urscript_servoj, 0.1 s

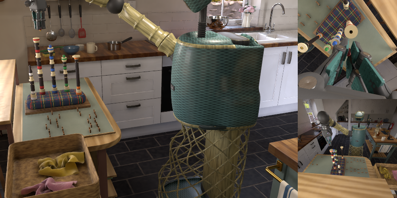R joints 130 27 60 54 124 103 -14, 888 -281 468, 0 0 -100, 59 -81 0, 8. Torso joints 586. Base. Camera 724 1599 741, -22 -91 -36, -97 23 1
servoj([2.2712, 0.4631, 1.0475, 0.9437, 2.1626, 1.8060, -0.2499])
rq_move(238)
set_torso([0.586])
set_base([0.000, 0.000, 0.0000])

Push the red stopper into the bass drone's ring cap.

servoj([2.2664, 0.4566, 1.0479, 0.9349, 2.1626, 1.8055, -0.2522])
rq_move(255)
set_base([0.000, 0.000, -0.0003])
